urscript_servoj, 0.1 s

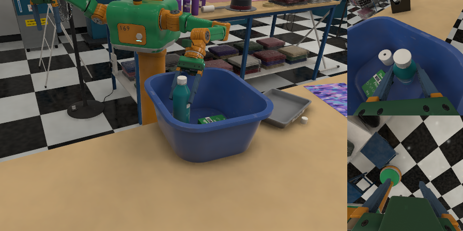R joints 142 45 -112 75 -59 115 -151, 347 -251 238, 0 0 -100, 0 -100 0, 80. L joints 79 77 -70 94 -102 53 14, 506 345 109, 73 -6 -68, -9 -100 0, 54. Torso joints 674. Camera 1315 581 553, -81 -26 -52, -31 95 1
servoj([2.4845, 0.7883, -1.9547, 1.3028, -1.0354, 2.0143, -2.6296]) # right
rq_move(0) # right
servoj([1.3711, 1.3457, -1.2193, 1.6347, -1.7862, 0.9275, 0.2378]) # left
rq_move(83) # left
set_torso([0.674])

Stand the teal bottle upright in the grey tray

servoj([2.4876, 0.7924, -1.9542, 1.3089, -1.0346, 2.0148, -2.6269]) # right
servoj([1.4376, 1.3633, -1.1746, 1.6539, -1.7822, 1.0346, 0.2606]) # left
rq_move(115) # left
